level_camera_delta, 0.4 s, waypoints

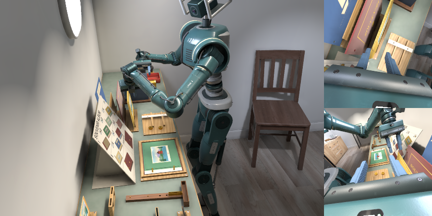R -139 633 1708, 10 17 -98, -99 0 -10, 60. L -207 697 1541, -12 87 48, 96 -1 27, 40. Base. Camera 909, -2 45 89, 100 5 0

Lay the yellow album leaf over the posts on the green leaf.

R500500500 L480525540502520502500 B500500500
